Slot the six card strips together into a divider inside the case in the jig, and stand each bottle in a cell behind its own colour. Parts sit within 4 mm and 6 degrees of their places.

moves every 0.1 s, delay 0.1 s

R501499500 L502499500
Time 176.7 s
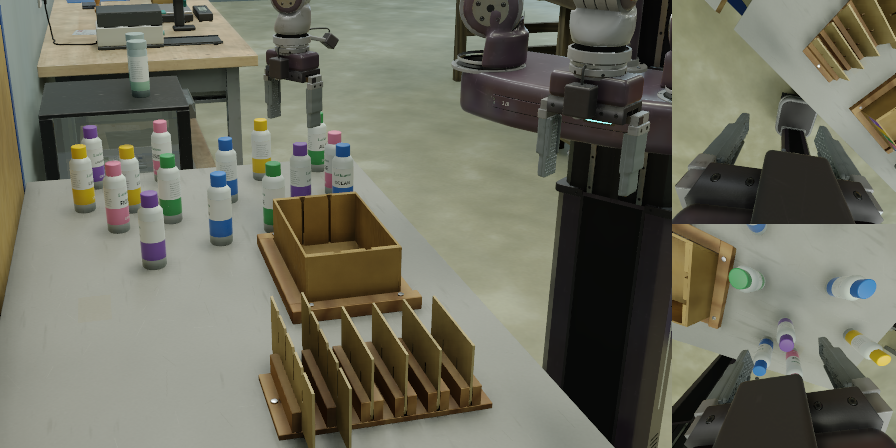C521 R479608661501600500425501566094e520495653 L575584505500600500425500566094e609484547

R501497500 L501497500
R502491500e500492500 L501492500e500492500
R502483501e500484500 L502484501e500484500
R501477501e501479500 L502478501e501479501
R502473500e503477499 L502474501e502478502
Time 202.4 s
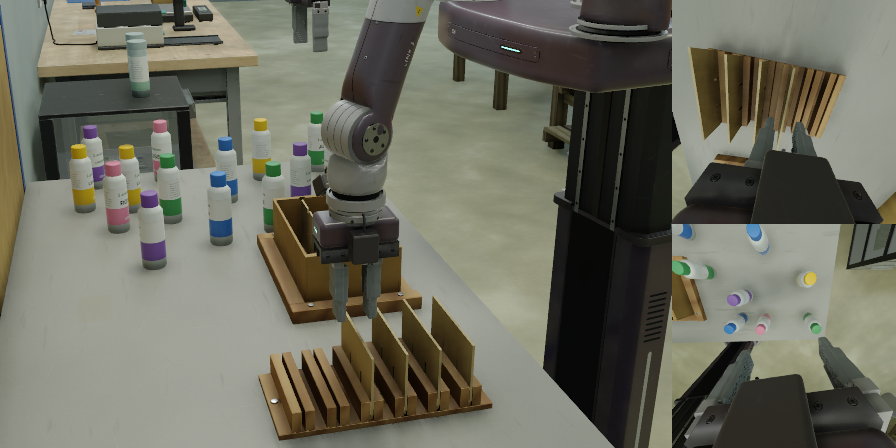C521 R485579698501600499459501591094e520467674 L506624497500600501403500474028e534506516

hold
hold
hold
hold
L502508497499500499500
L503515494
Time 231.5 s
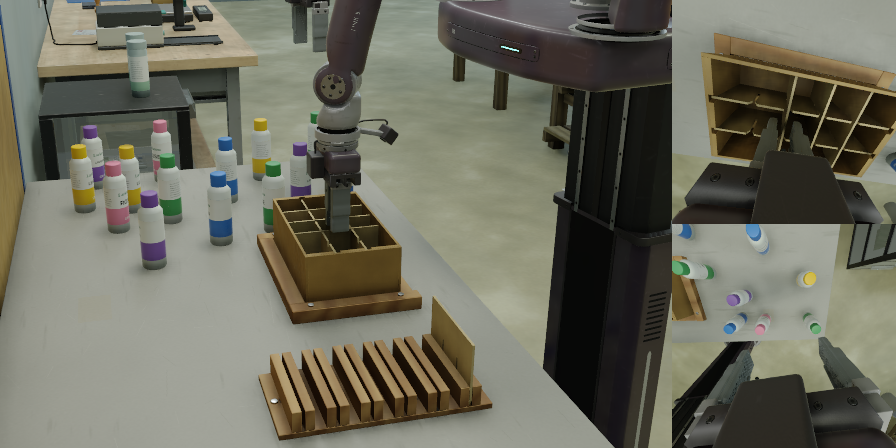C521 R485580698501600499459501591094e520467674 L500626579500600500472500596021e525506574

L508462485500486500500
L510471479500483500507
L513480474500482500500
L516487469500482500500
L517493467500481499500
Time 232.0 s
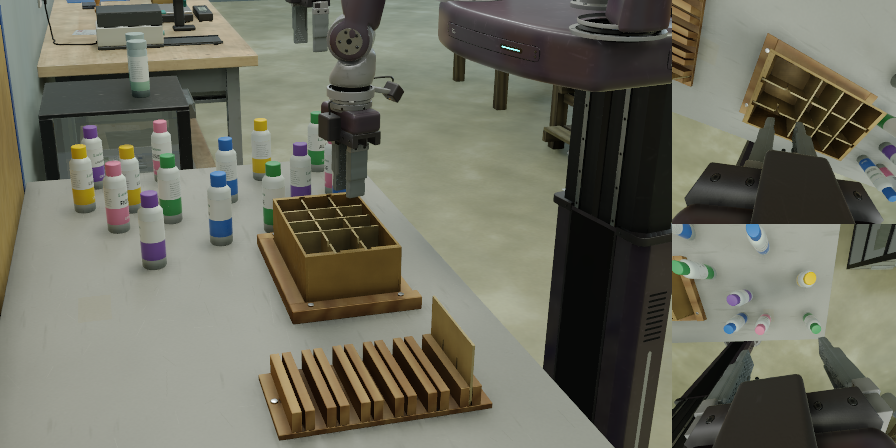C521 R485580698501600499459501591094e519467674 L505610569499600500446499584028e531488567

L517497466499481499500
L517499465499482500500
L517500465500482500500
L518500465500481500500
L517500465499482500500
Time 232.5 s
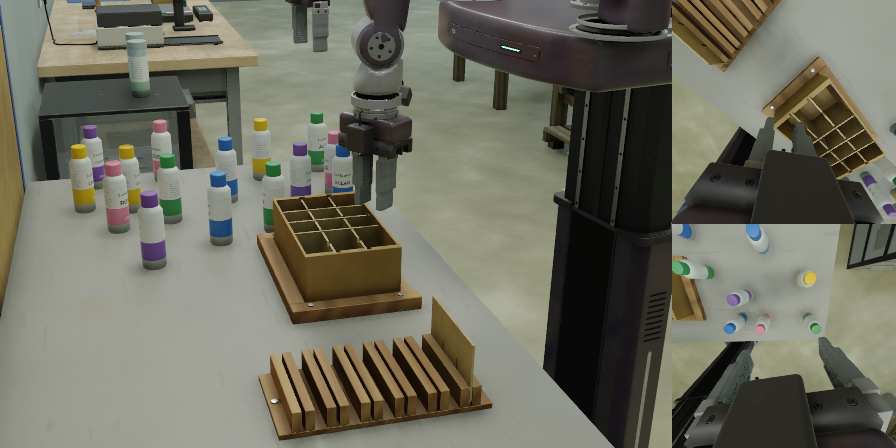C521 R485580698501600499459501591094e519467674 L513609552500600500422500563028e534485554

L518499465499482500500
L517499465500481500500
L518500465500481500500
L518500465500482500500
L517499465500482500500
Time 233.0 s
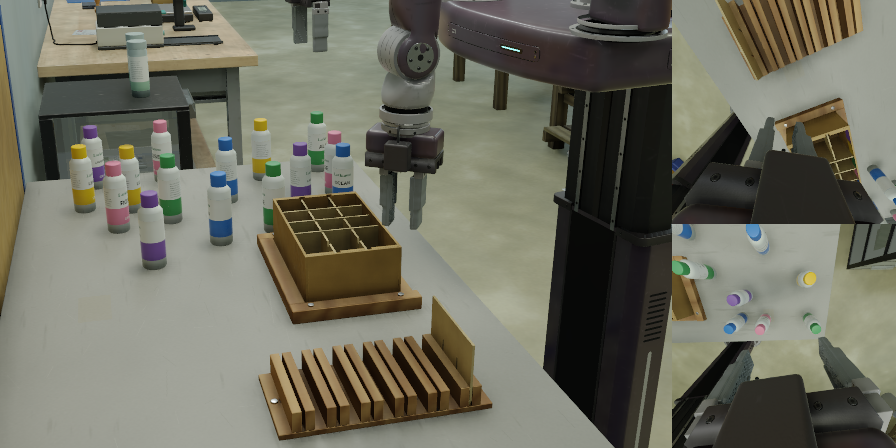C521 R485580698501600499459501591094e519467674 L523609532500600500404500529028e538484539

L517499465499482500500
L518500465499482500500
L517503466500482500500
L516507467500482500500
L515515471499483500500
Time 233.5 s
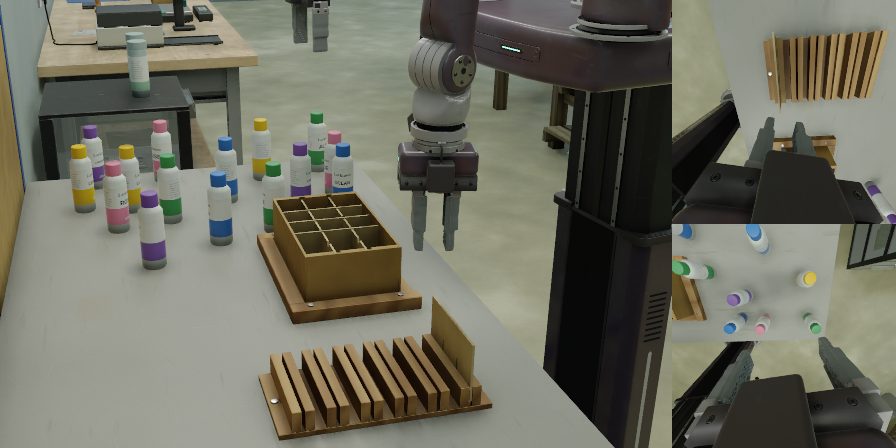C521 R485580698501600499459501591094e519467674 L532610514499600501400499495028e545484525

L512524476499485500500
L508528483499489500500
L505526490499494500500
L503519496500497500500
L501508499
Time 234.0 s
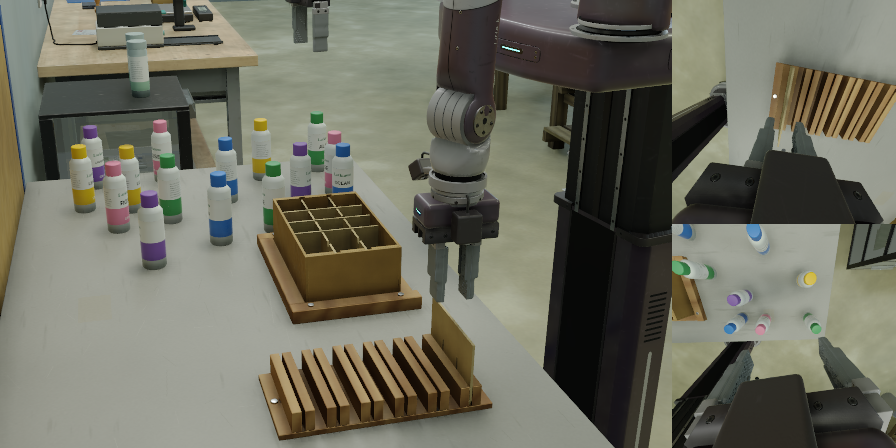C521 R485579698501600499459501591094e519467674 L536623505500600500403500474028e546496515

hold
hold
hold
hold
L502508497
